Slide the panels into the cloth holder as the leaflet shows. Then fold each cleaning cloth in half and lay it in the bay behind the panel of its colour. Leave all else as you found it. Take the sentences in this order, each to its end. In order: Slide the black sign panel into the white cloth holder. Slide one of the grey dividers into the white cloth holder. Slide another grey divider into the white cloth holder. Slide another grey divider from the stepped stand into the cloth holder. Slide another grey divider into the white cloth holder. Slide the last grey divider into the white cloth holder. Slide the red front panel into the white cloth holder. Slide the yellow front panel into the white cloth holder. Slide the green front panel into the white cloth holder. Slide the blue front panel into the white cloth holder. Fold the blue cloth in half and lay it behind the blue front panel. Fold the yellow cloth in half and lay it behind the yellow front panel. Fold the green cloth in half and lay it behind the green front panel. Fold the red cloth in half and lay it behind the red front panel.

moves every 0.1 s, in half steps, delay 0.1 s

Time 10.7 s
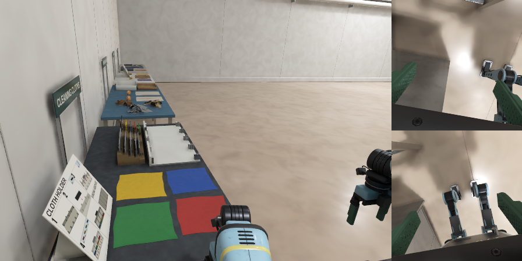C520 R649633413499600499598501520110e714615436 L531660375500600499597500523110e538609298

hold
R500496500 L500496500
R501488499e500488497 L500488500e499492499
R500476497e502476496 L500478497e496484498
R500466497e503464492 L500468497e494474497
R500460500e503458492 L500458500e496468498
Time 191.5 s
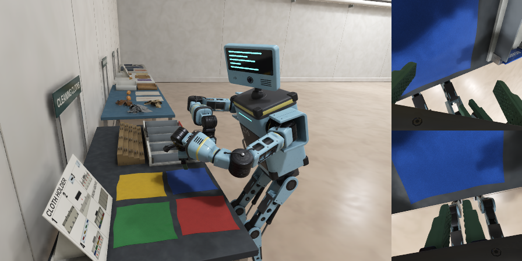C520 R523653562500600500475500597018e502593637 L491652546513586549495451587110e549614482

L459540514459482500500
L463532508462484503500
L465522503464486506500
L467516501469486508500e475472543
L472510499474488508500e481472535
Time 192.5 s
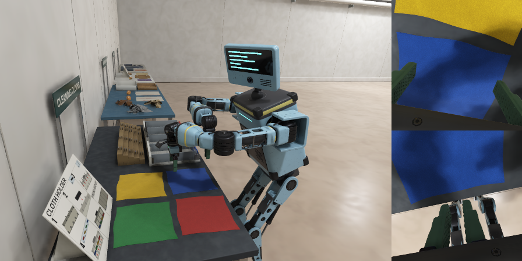C520 R523653562500600500475500597018e502593637 L476662549500600501474500597110e537604502

hold
hold
R499508499500500500534 L500506500500500500460
R499518499 L500514500500500500460
R497530497 L501524501501500499460
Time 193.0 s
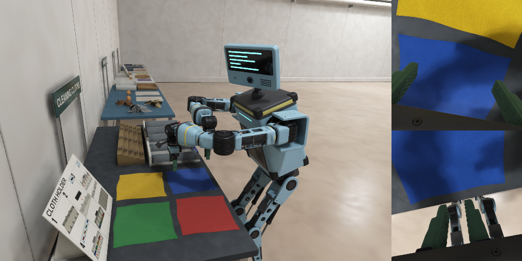C520 R522655562500600500475500597038e502594636 L475663549500600500475500597091e537605502

R494542494 L501532501501500499461
R494550494 L501538499
R494552494 L501540499
R494552494 L501540499
R496552496 L501540501
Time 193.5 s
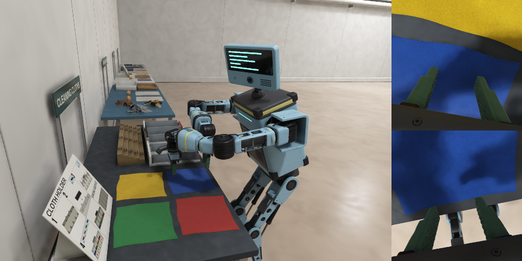C520 R521668561500600500475500597052e503602635 L476673549501600500475500597052e538610503

R499552496 L501542501e501514504
R501552499 L500540500
R500550500 L499538499
R499546501 L500536500
R500536500 L501528501
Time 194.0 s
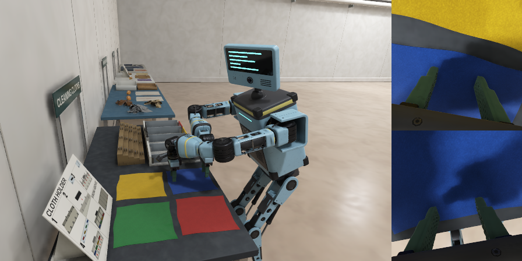C520 R520683560500600500475500597052e504610633 L476685549500600500475500597052e538615505

R500522500 L500516500
R500510500 L500508500
hold
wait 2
L500500500
R500502500 L500504500
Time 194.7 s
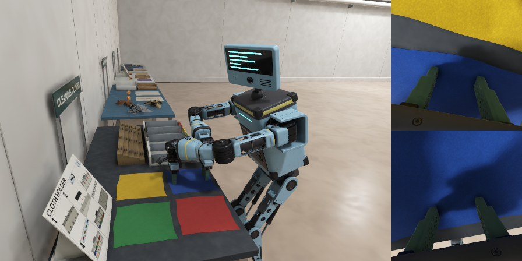C520 R521685560500600500475500597052e504612633 L476687549500600500475500597052e538617505

R500506500 L500506500
R500508500 L500508500
R500506500 L500508500
R500508500
hold
R500506500
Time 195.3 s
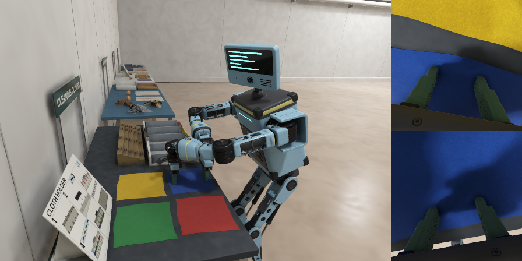C520 R521686560500600500475500597052e504612633 L476687549500600500475500597052e538617506

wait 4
R500506500500500500497 L500506500500500500497
R500504500 L500506500500500500496
R500504500500500500497
R500506500 L500506497500500500497
R500506500500500500497
